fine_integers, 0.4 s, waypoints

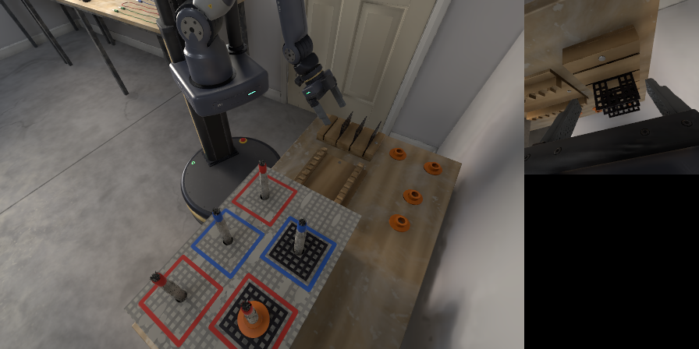R 390 273 91, 60 26 -76, -39 92 1, 96. Base. Camera 850 -227 609, -56 27 -79, 50 86 -6
39025,27286,9082,-4862,23911,1950,9579,0,0,0

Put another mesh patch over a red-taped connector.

42581,28876,5406,-4878,23909,1947,9579,-20,5,0
